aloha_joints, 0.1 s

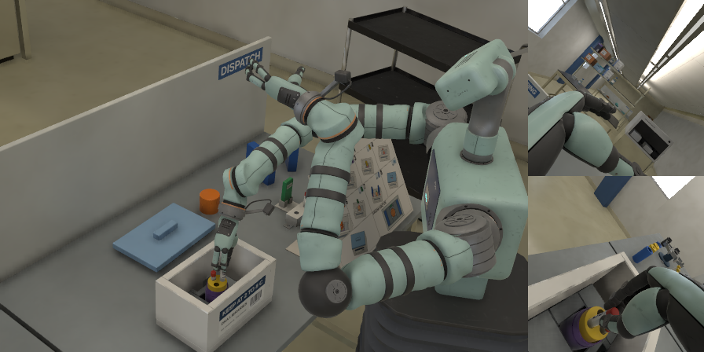R joints 85 24 -85 67 117 -47 -12, 522 78 999, 1 1 -100, 24 97 2, 6, tips 13 30 104, 18 48 106, 3 48 105. L joints 72 51 -14 123 68 -70 149, 443 64 1507, 23 -97 8, -97 -24 -9, 81, tips 13 10 103, 18 -89 104, 3 -89 105. Torso joints 343. Base. Camera 335 1277 2036, 8 -84 -54, -99 -14 7
[1.256, 0.886, -0.249, 2.142, 1.188, -1.226, 2.609, 1.00, 0.013, 0.010, 0.103, 0.018, -0.089, 0.104, 0.003, -0.089, 0.105, 1.478, 0.415, -1.482, 1.176, 2.041, -0.812, -0.215, 0.07, 0.013, 0.030, 0.104, 0.018, 0.048, 0.106, 0.003, 0.048, 0.105, 0.343, 0.000, 0.000, 0.000]

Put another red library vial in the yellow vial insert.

[1.256, 0.886, -0.248, 2.143, 1.188, -1.226, 2.608, 1.00, 0.013, 0.010, 0.103, 0.018, -0.089, 0.104, 0.003, -0.089, 0.105, 1.441, 0.392, -1.482, 1.145, 2.019, -0.793, -0.243, 0.00, 0.013, 0.037, 0.102, 0.017, 0.043, 0.103, 0.004, 0.045, 0.104, 0.343, 0.000, 0.000, 0.000]
